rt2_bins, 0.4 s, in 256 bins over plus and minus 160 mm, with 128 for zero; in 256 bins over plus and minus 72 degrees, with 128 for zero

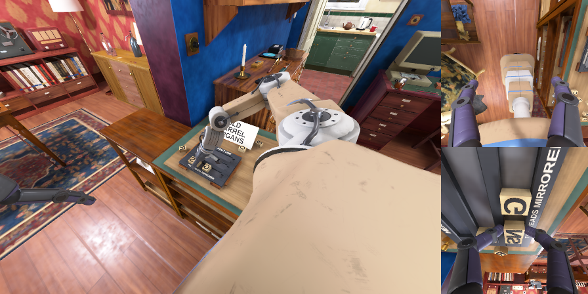R 394 -402 44, 41 -1 -91, 0 100 0, 35, tips 0 -27 145, 0 25 145. L 345 30 339, 0 0 -100, 0 -100 0, 126, tips 0 75 146, 0 -74 147. Base. Head -58 45. Camera 61 -71 612, 37 -60 -71, -85 -53 0

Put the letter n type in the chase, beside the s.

0 123 125 148 128 128 125 167 128 125 128 128 131 128 128 128 128 128 128 128 0 128 128 128 128 128 128 128 128 128 128 128
